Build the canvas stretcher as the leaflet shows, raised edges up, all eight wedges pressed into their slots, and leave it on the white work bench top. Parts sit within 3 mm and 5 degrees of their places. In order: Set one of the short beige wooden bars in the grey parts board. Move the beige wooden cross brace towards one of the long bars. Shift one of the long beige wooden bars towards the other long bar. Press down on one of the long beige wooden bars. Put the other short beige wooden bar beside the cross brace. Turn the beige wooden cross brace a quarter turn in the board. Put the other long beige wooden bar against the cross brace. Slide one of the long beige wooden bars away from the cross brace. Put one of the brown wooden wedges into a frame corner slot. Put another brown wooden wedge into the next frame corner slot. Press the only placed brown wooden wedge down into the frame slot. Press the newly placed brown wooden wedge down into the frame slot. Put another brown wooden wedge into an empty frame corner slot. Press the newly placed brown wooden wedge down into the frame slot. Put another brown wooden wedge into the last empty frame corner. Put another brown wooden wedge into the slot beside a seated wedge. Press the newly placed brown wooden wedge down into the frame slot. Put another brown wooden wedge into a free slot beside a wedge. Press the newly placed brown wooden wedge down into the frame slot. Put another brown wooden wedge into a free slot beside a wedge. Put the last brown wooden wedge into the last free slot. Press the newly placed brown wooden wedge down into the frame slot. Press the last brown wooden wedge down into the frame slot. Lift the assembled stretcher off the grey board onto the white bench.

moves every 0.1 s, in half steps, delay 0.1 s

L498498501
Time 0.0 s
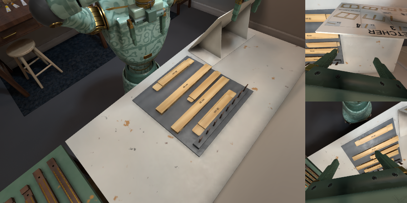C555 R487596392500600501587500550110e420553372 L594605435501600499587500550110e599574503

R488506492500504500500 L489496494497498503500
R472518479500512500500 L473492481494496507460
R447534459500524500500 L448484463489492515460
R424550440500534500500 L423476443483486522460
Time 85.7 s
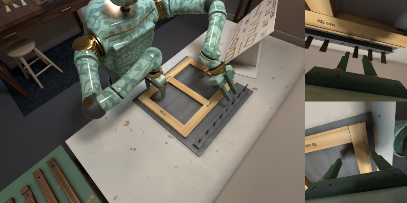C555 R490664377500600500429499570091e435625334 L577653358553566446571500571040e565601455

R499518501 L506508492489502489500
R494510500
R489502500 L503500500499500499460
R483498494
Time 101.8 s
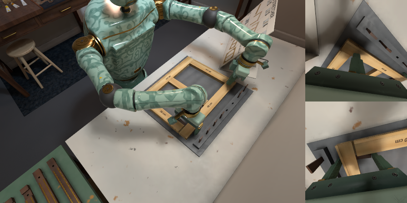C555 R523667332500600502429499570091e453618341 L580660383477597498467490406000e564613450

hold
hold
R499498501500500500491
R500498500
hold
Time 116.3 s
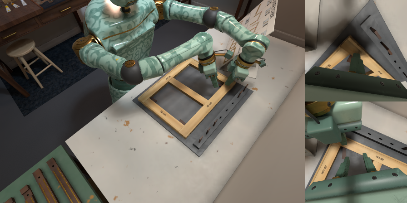C555 R560650374540590482491484402041e471607357 L578660382480598498486495401000e564614451

R449478402462422524500 L473498490513414482540
R460484422462420524500 L472500488509416483540
R471492445460418525500 L473502490507422485538
R481498463462416527500 L480504494504438487500
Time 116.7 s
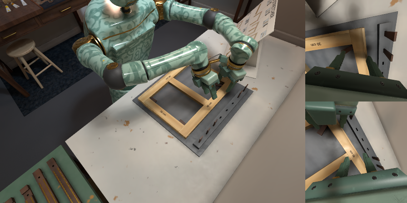C555 R549646355538590479547462420041e460600348 L572659380493600499544502410078e565616451

R485500470462416527500 L487502496500458492500
R485500473462414529500 L493500499500478497500
R485500476462416529500
R486500474463416528500
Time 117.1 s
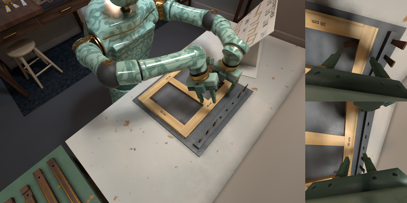C555 R546646348534591476588460474041e457596347 L569660378500600499571499429087e564617450

R486500474464416529500
R485500473466414531500
R488502473469418531500
R499506470474434525500
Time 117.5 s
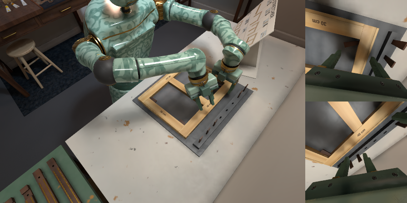C555 R543647342531591473590481539041e455592348 L569660378499600499571500429087e564617450

R513512465481454518500
R520514469490476510500
R520512478496490504500
R511504489497498500500
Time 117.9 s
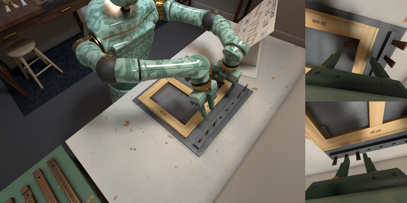C555 R545649335528592471571500570041e458593349 L569660378499600499571500429087e564617450

R503500497
hold
hold
hold
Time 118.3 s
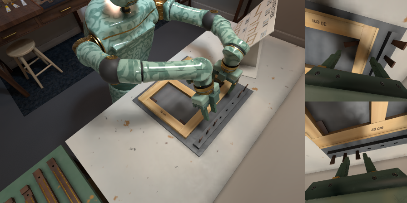C555 R546650334528591471571501571041e459594350 L569660378499600499571500429087e564617450

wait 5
R503502500492500491500 L499508501500500497500
R507506496480500480500 L497516503
R511512492468500464500e469510474 L497522503
R514516489458498454500e471518473 L497524503
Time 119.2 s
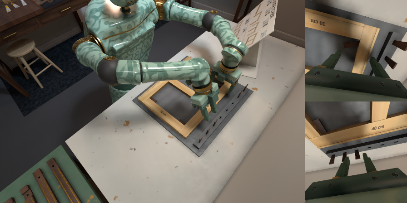C555 R547651333534587464571501570041e457595348 L569662379501600500571499429087e564618450

R517518492459498453500e479524479 L497522500
R516516493465498459500 L500518500
R513512493478498474500 L504508501
R509508494489498489500 L508502503
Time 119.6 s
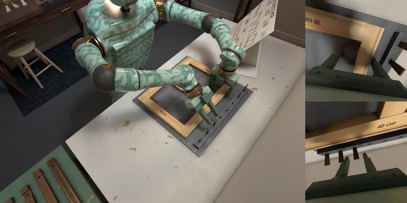C555 R550654331557560444571499571041e453599344 L569667379500600499571499429087e564621450

R504502499 L514498509
R500500500499500499460 L517498514
L518496519
L518496519
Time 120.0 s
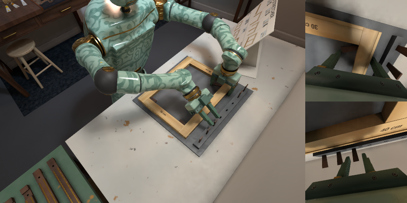C555 R551656330560554441570499571020e454601344 L572667380501600499571499429088e565621452

L518496519
L517498517
R499488501 L510498513
R499474504501502501500 L500498508500500500494
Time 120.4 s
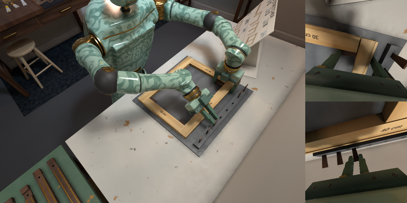C555 R551656330560554441570499571017e454601344 L576667384500600499571499429088e567621455

R493462518511502506500
R485460539524504513500 L499496501499500499482
R472470572542506523500
R462484604559510534500 L500496500
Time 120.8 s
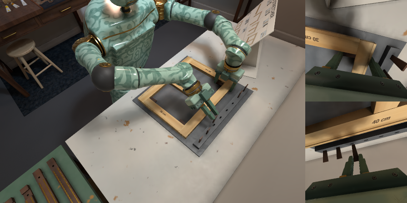C555 R550650333557561445571496570017e453596345 L576666384501600499571499429074e568621456

R455492625570512543500
R455492628572512545500
R462492607558510536500
R472492575539508526500
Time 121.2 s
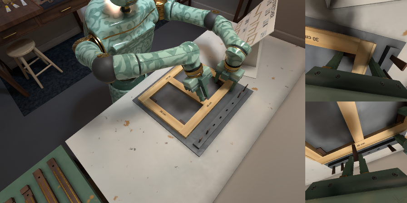C555 R542647357534591477579486560017e455591349 L576666384501600499571499430074e568621456

R484496538521504516500
R493498515
hold
hold
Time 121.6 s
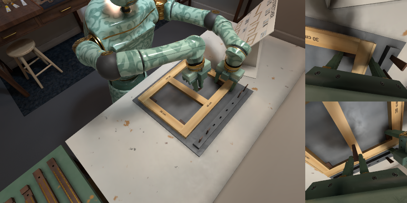C555 R539646367521598493582486555017e458591351 L576666384501600499571499430074e568621456

hold
hold
R500500500
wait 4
L499498501500502500510
L499498501500502500509
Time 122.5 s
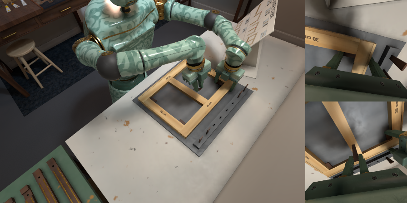C555 R539646367521597493582486555017e458591351 L576666384501600499571499430075e568621456

hold
hold
L500492500
L499470501
L497454503
